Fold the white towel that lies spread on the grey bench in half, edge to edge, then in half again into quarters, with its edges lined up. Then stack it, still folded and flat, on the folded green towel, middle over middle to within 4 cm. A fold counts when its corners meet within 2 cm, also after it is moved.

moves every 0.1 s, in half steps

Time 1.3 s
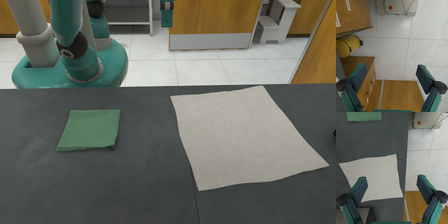C543 R498551388500600500495500600096e436521411 L503565483500600500495500600096e449524527

R500498500500500500495 L498498500
R516516486498498498500
R543544467498496496490
R561566454496494496500
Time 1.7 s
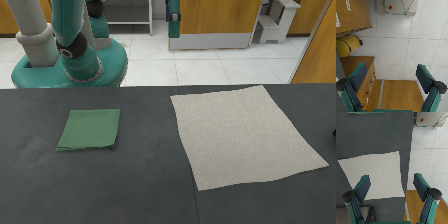C543 R504557383502600499493501600086e439523410 L503565483500600500495500600096e449524527

R567572450496492494494
R567570452496492494500
R565568452494494492494
R565570452494494492500
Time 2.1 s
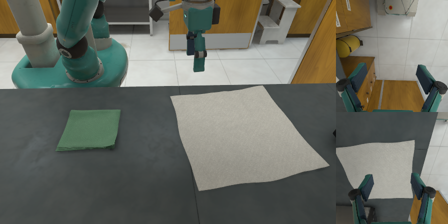C543 R518573373506600496488505599075e451531406 L503565483500600500495500600096e449524527

R563572452496494494495
R561574456498494492500
R557576458498494492500
R545580465504494490500
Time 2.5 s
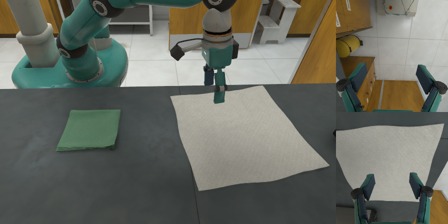C543 R531590364511599496484506599071e462543401 L503565483500600500495500600096e449524527

R529586477512496490500
R512564488512498492500
R504526496
hold
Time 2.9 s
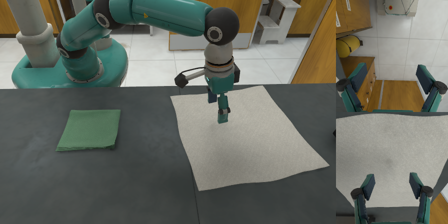C543 R534601361515599503482500598071e464549396 L503565483500600500495500600096e449524527

R498494502500500498500
R498496500
hold
R500510500
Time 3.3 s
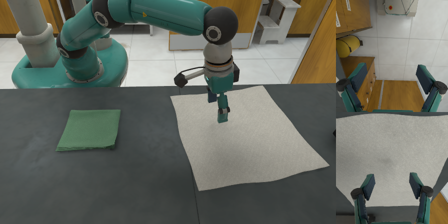C543 R534601361516599503482500598071e463548396 L503565483500600500495500600096e449524527

R500532500
R498544500
R498546500
R498538500
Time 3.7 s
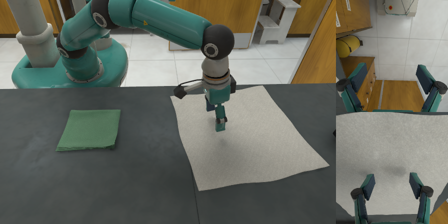C543 R534611361515599503482500598071e463548395 L503565483500600500495500600096e449524527

R498526500
R498514500
R498508500
R500504500
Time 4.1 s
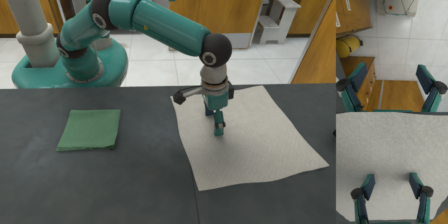C543 R534614361516599503483500598071e463549395 L503565483500600500495500600096e449524527

hold
R500500502500498502497
R498500502500498500508
R498500500500500500500
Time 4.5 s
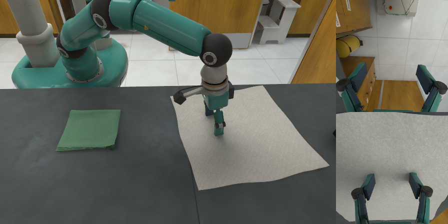C543 R534614361515599503482500598069e463549395 L503565483500600500495500600096e449524527

R498500500500500500510
hold
R500498500500500500494
R500496500500500500490
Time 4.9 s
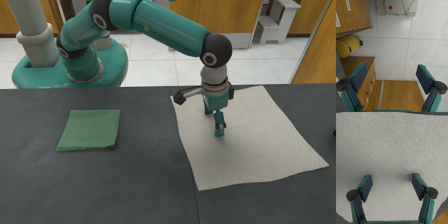C543 R534615361515599503482500598078e463549395 L503565483500600500495500600096e449524527

hold
hold
hold
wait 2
R498504500
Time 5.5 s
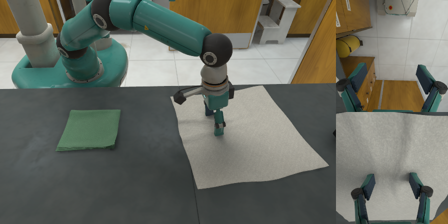C543 R534614361515599503482500598070e463549395 L503565483500600500495500600096e449524527

R498508500
hold
hold
R492506500500500500503
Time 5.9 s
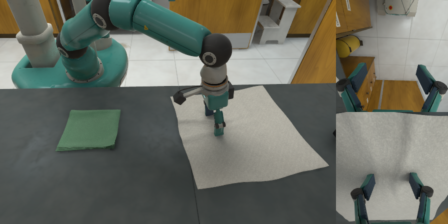C543 R534614361516599503482500598071e463549395 L503565483500600500495500600096e449524527

R480504499
R456504497
R436504496
R424502496
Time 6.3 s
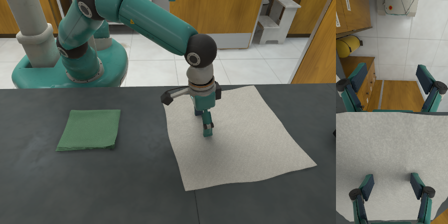C543 R524615361516599503482500598074e456542395 L503565483500600500495500600096e449524527

R422502496
R424502496
R424502496
R422502496
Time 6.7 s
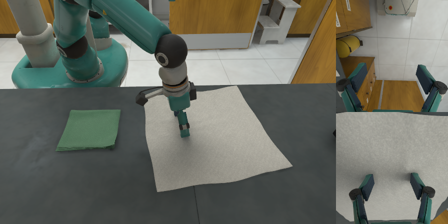C543 R508615360516599503482500598074e444534396 L503565483500600500495500600096e449524527

R428498496500500502497
R456478503
R490456514500500504490
R511454532500500506500
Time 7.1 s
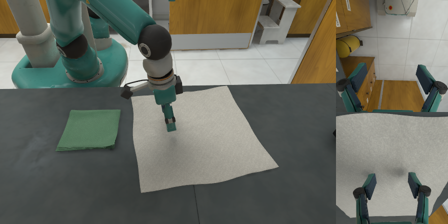C543 R501609362514599503482500598064e436529398 L503565483500600500495500600096e449524527

R523468549498500508489
R526478557498500508500
R528482561500500510486
R528486565500500510500
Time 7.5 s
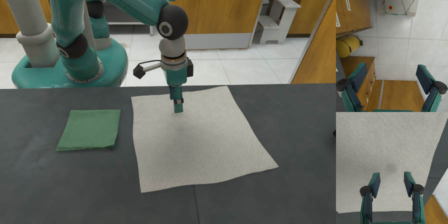C543 R507605375507600501482500598046e439527402 L503565483500600500495500600096e449524527

R530488567498500510484
R532488571498500510500
R532486567500500510500
R519492543500500506500
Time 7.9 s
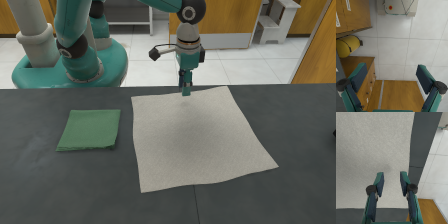C543 R514602389500600500482500598034e445528406 L503565483500600500495500600096e449524527

R506496514
hold
hold
hold
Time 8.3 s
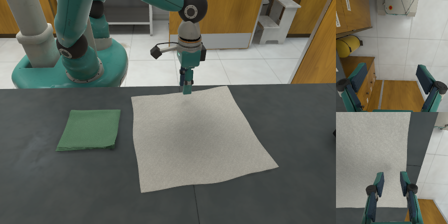C543 R514603389500600500482500598034e446528407 L503565483500600500495500600096e449524527

hold
hold
R498496500
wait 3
R504530500
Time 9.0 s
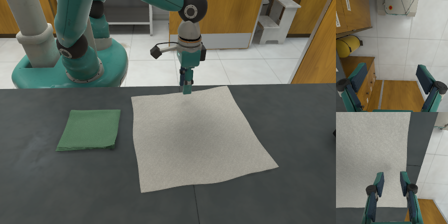C543 R514602389500600500482500598034e446528407 L503565483500600500495500600096e449524527

R508560502
R506554500
R502528500
R500510500
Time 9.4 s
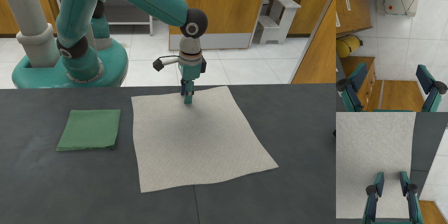C543 R515613390500600500482500598034e449530405 L503565483500600500495500600096e449524527

R498506500500500500489
R500504498
R500502496500500500490
R500502492500500500490
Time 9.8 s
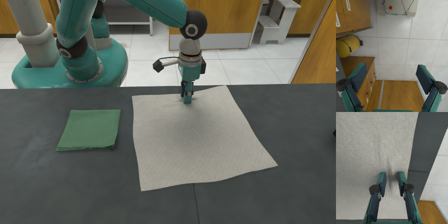C543 R515613389500600500482500598023e450531405 L503565483500600500495500600096e449524527

R500502488500500500490
R500502486500500500490
R500504486500500500492
R502504488500500500494
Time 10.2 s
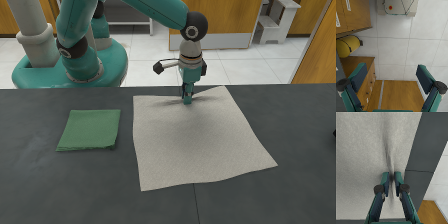C543 R516613387500600500482500598008e450531404 L503565483500600500495500600096e449524527

R502502490
hold
R498498502
R493478520
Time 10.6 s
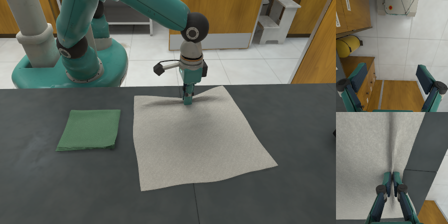C543 R516613386500600500482500598005e450532404 L503565483500600500495500600096e449524527

R491456542500500500495
R488438556
R491432552
R498426510
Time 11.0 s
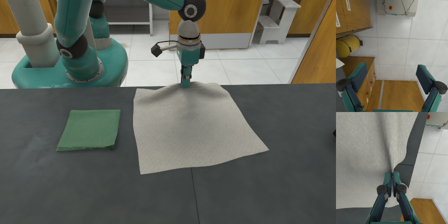C543 R514602396500600500482500598002e445526409 L503565483500600500495500600096e449524527

R507424460
R514444422
R517474404
R519506398
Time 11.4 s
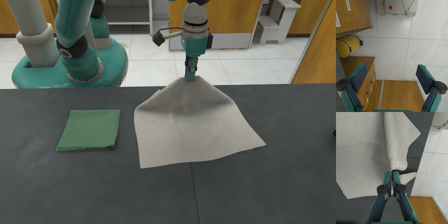C543 R517591383500600501482499598002e449530406 L503565483500600500495500600096e449524527

R517530400
R514552408498500500500
R512560422
R507542454
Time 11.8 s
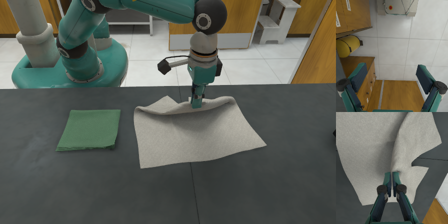C543 R520600363500600501482499598002e457541398 L503565483500600500495500600096e449524527

R502514484
hold
hold
hold
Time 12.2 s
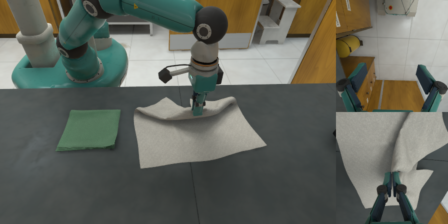C543 R520602361500600500482500598002e458542397 L503565483500600500495500600096e449524527

R504518484500498500500
R509534468
R511544458500496500500
R511540462500496500510
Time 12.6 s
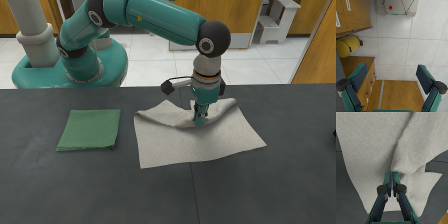C543 R522609356500600500480499598002e461549394 L503565483500600500495500600096e449524527

R507520476
R502500490498500500522
R500490496
R500482500500498498513
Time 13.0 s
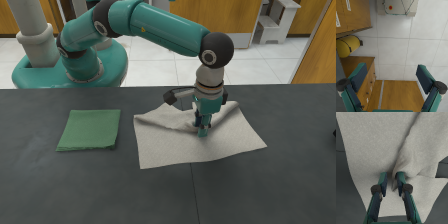C543 R523611352500600500480500598024e464553393 L503565483500600500495500600096e449524527

R498454514500488498500
R495428534498478500500
R494440566498472500500
R492474590500468500500
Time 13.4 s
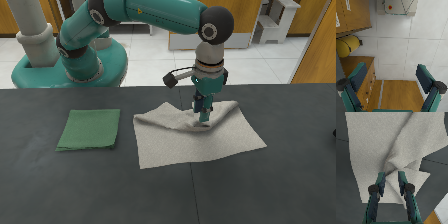C543 R523600360500600499466501594027e460545397 L503565483500600500495500600096e449524527

R491496596502466500500
R491502594502468500500
R494502592502470502500
R494502584500472502500
